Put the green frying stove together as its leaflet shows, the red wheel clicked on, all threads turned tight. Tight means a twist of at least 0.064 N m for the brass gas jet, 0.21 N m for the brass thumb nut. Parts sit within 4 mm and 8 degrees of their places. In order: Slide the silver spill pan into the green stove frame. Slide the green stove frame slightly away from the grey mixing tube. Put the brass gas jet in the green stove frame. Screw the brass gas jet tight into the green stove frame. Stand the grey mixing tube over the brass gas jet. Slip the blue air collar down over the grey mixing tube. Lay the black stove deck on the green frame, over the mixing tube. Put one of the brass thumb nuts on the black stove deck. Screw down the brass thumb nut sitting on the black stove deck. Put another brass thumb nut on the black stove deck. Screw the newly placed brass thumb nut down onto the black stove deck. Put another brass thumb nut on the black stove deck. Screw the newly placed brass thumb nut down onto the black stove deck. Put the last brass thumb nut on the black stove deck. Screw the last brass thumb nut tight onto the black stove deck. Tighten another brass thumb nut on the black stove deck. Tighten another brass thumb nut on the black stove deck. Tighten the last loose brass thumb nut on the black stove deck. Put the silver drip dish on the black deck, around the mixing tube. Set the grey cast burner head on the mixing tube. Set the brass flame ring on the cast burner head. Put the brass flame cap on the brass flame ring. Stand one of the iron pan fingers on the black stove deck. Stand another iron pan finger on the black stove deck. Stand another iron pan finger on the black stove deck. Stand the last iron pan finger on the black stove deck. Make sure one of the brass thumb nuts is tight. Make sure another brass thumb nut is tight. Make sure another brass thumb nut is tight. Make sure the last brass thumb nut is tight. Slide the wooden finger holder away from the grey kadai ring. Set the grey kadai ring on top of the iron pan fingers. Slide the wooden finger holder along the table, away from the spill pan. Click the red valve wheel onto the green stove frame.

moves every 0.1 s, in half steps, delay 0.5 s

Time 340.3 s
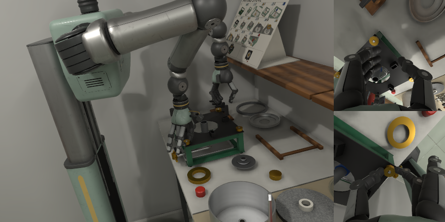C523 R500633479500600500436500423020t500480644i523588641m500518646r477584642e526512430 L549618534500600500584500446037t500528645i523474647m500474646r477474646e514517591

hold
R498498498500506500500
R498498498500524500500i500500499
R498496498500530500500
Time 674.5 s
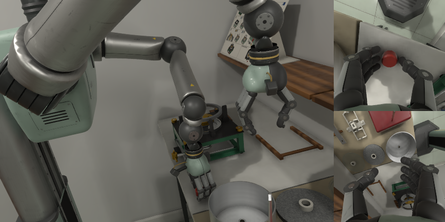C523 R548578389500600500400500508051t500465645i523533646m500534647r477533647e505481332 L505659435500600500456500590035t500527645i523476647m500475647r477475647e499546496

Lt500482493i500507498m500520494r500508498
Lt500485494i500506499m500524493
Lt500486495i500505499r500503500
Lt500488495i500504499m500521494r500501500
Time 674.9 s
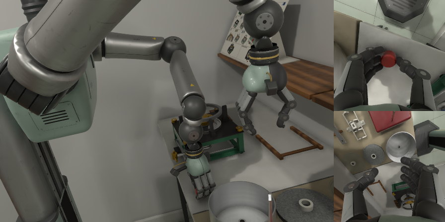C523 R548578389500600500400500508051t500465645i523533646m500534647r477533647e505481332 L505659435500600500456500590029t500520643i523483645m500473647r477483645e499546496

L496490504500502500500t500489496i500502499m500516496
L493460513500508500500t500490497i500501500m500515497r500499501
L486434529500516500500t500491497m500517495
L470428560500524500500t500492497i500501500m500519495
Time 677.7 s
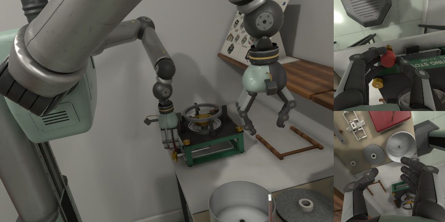C523 R548578389500600500400500508051t500465645i523533646m500534647r477533647e505481332 L485641486500600498507502600030t500522645i523485645m500474647r477485645e470528548

hold
L498500500
L498504500
L498508498e498512504
L498508498e494520502
L498510500e492522505
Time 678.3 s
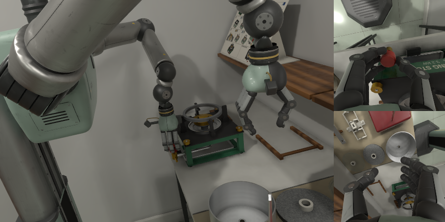C523 R548577389500600500400500508051t500465645i523533646m500534647r477533647e505481332 L485642486500600498507502600030t500522645i523485645m500474647r477485645e470529548

L500510500
L498510500
hold
L498502498
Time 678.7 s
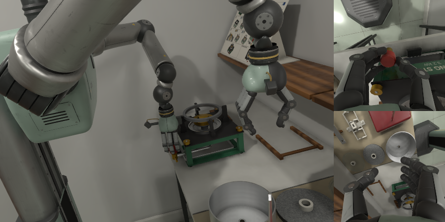C523 R548577389500600500400500508051t500465645i523533646m500534647r477533647e505481332 L485643486500600498507502600030t500522645i523485645m500474647r477485645e469532549

L498498500
L498498500
hold
hold
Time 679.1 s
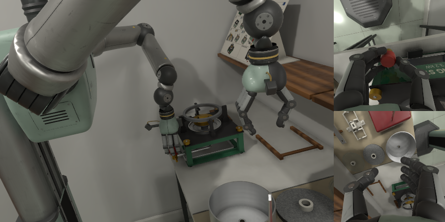C523 R548577389500600500400500508051t500465645i523533646m500534647r477533647e505481332 L485645486500600498507502600030t500522645i523485645m500474647r477485645e469534549

hold
hold
Lt500495498m500510497
Lt500498500m500503500
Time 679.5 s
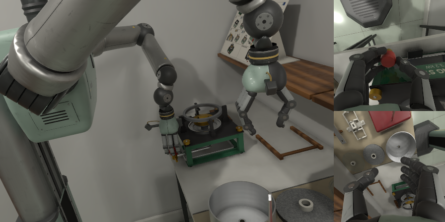C523 R548577389500600500400500508051t500465645i523533646m500534647r477533647e505481332 L485645486500600498507502600031t500523645i523485645m500474647r477485645e469534549

Lt500501500m500499500
Li500499500r500499500
Lt500501500i500498500m500499500r500498500
Lt500501500m500499500
Lt500504500i500496500m500497500r500496500
Lt500507500i500490501m500493500r500490501
Li500489501m500494499r500489501
Li500490501m500497499r500491501
Li500494501m500501499r500494500
Lm500503500r500497501
L498496498i500498501m500503500
L498488496
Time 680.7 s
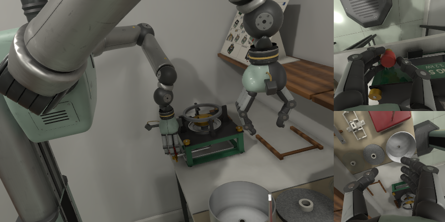C523 R548577389500600500400500508051t500465645i523533646m500534647r477533647e505481332 L485645487500600498507502600041t500527645i523479645m500469647r477479646e469534549

L498478496
L498474496m500501500
L498478496
L498486496
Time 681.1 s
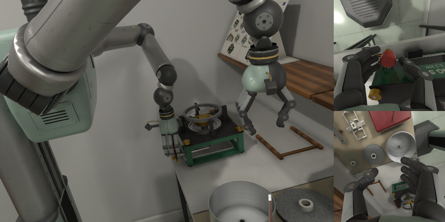C523 R548577389500600500400500508051t500465645i523533646m500534647r477533647e505481332 L485645486500600498507502600044t500531645i523472646m500469646r477471646e469534549

hold
hold
Lt500499500i500501500r500501500
Lt500495500i500504500m500504500r500505500
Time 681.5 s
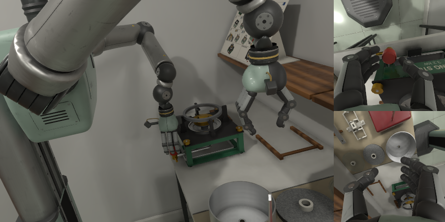C523 R548577389500600500400500508051t500465645i523533646m500534647r477533647e505481332 L485641486500600498507502600043t500531645i523471647m500470647r477471647e469531549

Lt500492500i500507500m500507500r500508500
Lt500489500i500510500m500510500r500510500
Lt500488500i500512500m500511500r500511500
Lt500494500i500511500m500512500r500506500
Lt500494500i500505500m500505500r500506500
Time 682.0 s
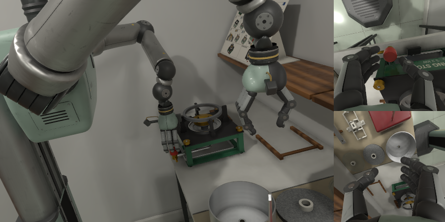C523 R548577389500600500400500508051t500465645i523533646m500534647r477533647e505481332 L485640485500600498507502600042t500530645i523471647m500470647r477471647e469531549

Lt500495500i500504500m500505500r500505500
L498500500t500495498i500501499m500500499r500503499
L498504500t500491497i500504499m500503499r500505499
L498510500t500498500i500501500m500501500r500501500
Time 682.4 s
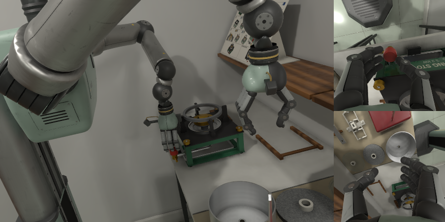C523 R548577389500600500400500508051t500465645i523533646m500534647r477533647e505481332 L485640485500600498507502600021t500520645i523482647m500481647r477482647e469531549

L498512498t500500501m500502500
L498518498t500499500m500500501
L498520498t500496498i500501499m500501500r500502499
Lt500495498
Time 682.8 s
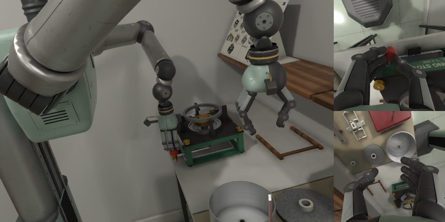C523 R548577389500600500400500508051t500465645i523533646m500534647r477533647e505481332 L485640485500600498507502600011t500515645i523486646m500486646r477487647e469531549

hold
hold
L498498500500500500500
L498488500498500500500t500496499i500499500m500499501r500499500
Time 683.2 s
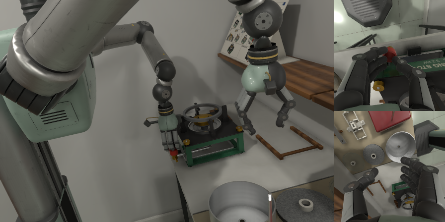C523 R548577389500600500400500508051t500465645i523533646m500534647r477533647e505481332 L485641486501600498507502600010t500515645i523487647m500487645r477488647e469532549

L496474498t500502501i500496501m500497501r500495501
L492454499t500509501i500493501m500494501r500492501
L492446501500502500500t500510502i500492501m500494501r500492501
L496464500t500508501r500494500
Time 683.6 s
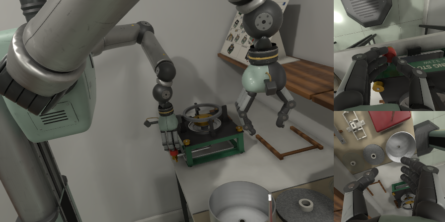C523 R548578389500600500400500508051t500465645i523533646m500534647r477533647e505481332 L485641486500600499507501600009t500513644i523488646m500487645r477489646e469532549

Li500497500m500497500
hold
L498500500
L498498494t500502500i500499500m500499500r500499500
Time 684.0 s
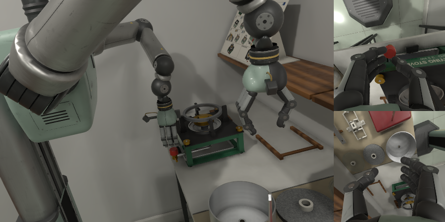C523 R548577389500600500400500508051t500465645i523533646m500534647r477533647e505481332 L484633486500600497508503600017t500517644i523483646m500483646r477483647e467527551

L502484466t500505500i500495500m500495500r500495500
Re502500504 L507470431t500508500i500492500m500492500r500492500e563484448
Re502500504 L514458403t500511500i500489500m500489500r500489500e583476420
L517454391500500500500t500512500i500488500m500488500r500488500e584476408
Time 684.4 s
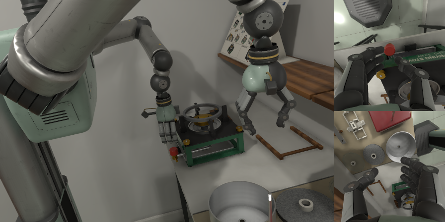C523 R548578389500600500400500508051t500465645i523533646m500534647r477533647e505481332 L484631486500600497508503600024t500521645i523480646m500480646r477480646e467526551

L515458401t500513500i500488500m500488500r500488500e568476415
L509468425t500513500i500488500m500488500r500488500e547480431
L503482462t500511500i500490500m500490500r500490500
Lm500494500
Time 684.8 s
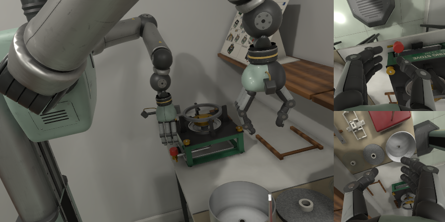C523 R548577390500600500400500508051t500465645i523533646m500534647r477533647e505480332 L486626473500600497508503600036t500528645i523474647m500473647r477474647e479523540

Li500497500r500497500
hold
hold
hold
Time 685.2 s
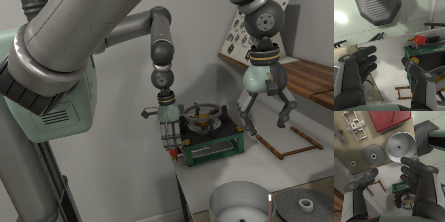C523 R548578389500600500400500508051t500465645i523533646m500534647r477533647e505480332 L489619456500600498508502600063t500541645i523460647m500460647r477460647e490519525

hold
hold
hold
hold
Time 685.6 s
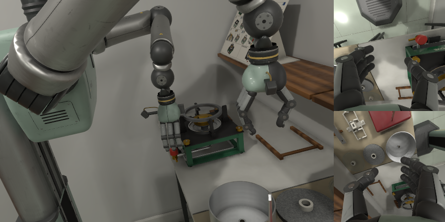C523 R548577389500600500400500508051t500465645i523533646m500534647r477533647e505480332 L489619456500600497508503600069t500545645i523457647m500458647r477457647e490519525

hold
hold
hold
hold
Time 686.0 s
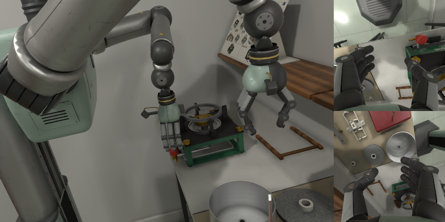C523 R548578389500600500400500508051t500465645i523533646m500534647r477533647e505480332 L489619456500600497508503600069t500545645i523457647m500458647r477457647e490519525

hold
hold
hold
hold
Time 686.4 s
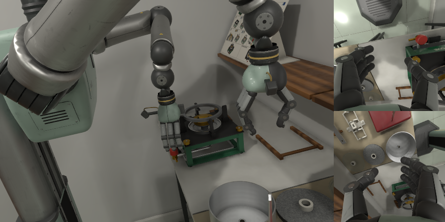C523 R548578389500600500400500508051t500465645i523533646m500534647r477533647e505480332 L489619456500600497508503600069t500545645i523457647m500458647r477457647e490519525

hold
hold
hold
hold
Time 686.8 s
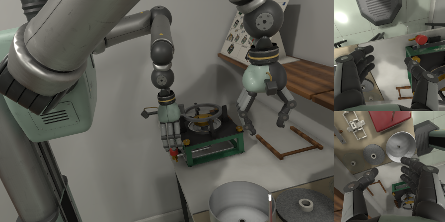C523 R548578389500600500400500508051t500465645i523533646m500534647r477533647e505480332 L489619456500600497508503600069t500545645i523457647m500458647r477457647e490519525

done
